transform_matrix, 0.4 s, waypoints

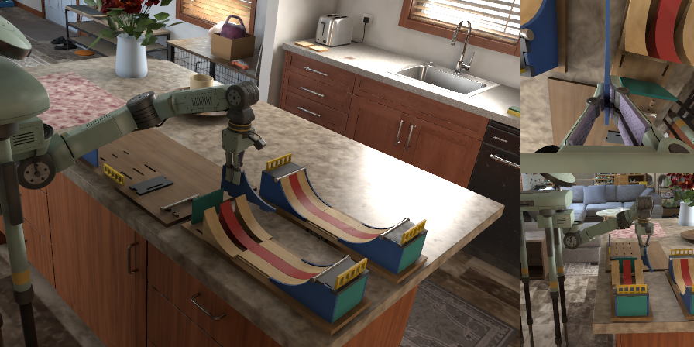R 625 -422 126, 0 1 -100, -98 -19 0, 5. Base. Camera -341 -1360 837, 67 58 -46, 69 -71 10
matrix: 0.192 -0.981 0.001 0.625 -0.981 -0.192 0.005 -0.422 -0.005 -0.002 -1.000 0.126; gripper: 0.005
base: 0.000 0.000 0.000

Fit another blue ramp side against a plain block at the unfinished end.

matrix: 0.010 -1.000 0.013 0.633 -1.000 -0.010 -0.002 -0.453 0.003 -0.013 -1.000 0.114; gripper: 0.000
